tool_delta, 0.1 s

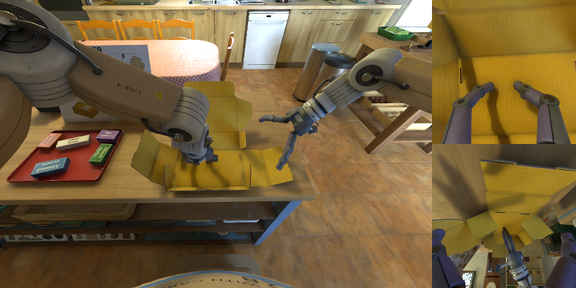R 162 391 356, -65 76 -5, 7 0 -100, 126, tips 0 -101 126, 0 102 129. L -55 464 334, 0 92 38, 100 1 0, 34, tips 0 25 146, 0 -25 147. Base. Head 0 48. Camera 483, 0 74 67, 100 0 0

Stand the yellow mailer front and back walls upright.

R537496539496506494500t500500500i500500500 L495500510500499500496t500498500i500503502 B500500500
